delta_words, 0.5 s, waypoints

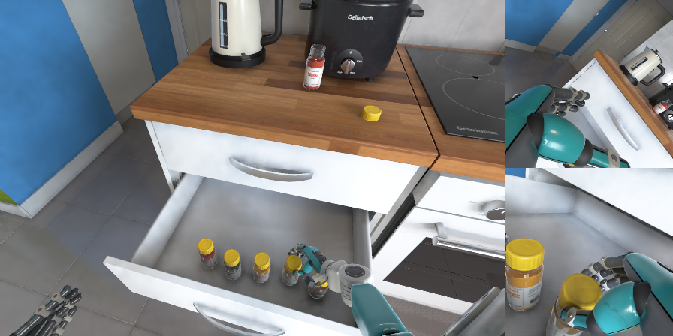R 103 586 256, -58 81 7, -7 -14 99, 33, tips 10 10 82, 14 53 83, 2 53 82, -9 48 80, -19 48 72. L -203 310 72, 76 -13 63, 60 -21 -77, 63, tips 10 8 81, 14 -69 82, 3 -70 83, -8 -70 80, -19 -69 68. Head -30 45. Camera 687, 0 71 71, 100 0 0

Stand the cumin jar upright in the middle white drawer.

R left 1 up 1 away 1 close 14t500501500i500499500m500499500r500498500l500501500 L away 1
